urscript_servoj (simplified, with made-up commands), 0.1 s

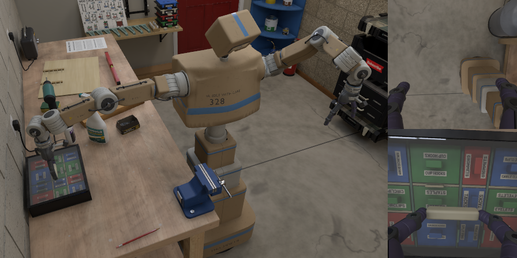R joints -38 105 -41 26 -31 74 71, 99 -824 964, 0 1 -100, 100 0 0, 73, tips 0 -45 146, 0 45 146. L joints 142 20 -145 67 -84 55 -154, 440 356 1147, 0 0 -100, 0 -100 0, 126, tips 0 75 146, 0 -74 147. Torso joints 500. Base. Camera 1188 -676 1965, -71 32 -63, 40 92 2
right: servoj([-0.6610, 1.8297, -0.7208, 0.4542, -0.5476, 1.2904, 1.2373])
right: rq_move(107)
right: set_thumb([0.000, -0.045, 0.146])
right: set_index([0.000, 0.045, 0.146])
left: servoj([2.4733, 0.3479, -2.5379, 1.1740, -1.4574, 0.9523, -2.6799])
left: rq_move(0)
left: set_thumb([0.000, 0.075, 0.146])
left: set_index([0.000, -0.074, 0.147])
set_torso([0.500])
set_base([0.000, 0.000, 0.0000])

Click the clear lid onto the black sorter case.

right: servoj([-0.6100, 1.8397, -0.7199, 0.4974, -0.6249, 1.2281, 1.1781])
right: rq_move(137)
right: set_thumb([0.000, -0.019, 0.141])
right: set_index([0.000, 0.006, 0.137])
left: servoj([2.4731, 0.3465, -2.5372, 1.1738, -1.4578, 0.9524, -2.6789])
set_base([0.000, 0.000, -0.0001])
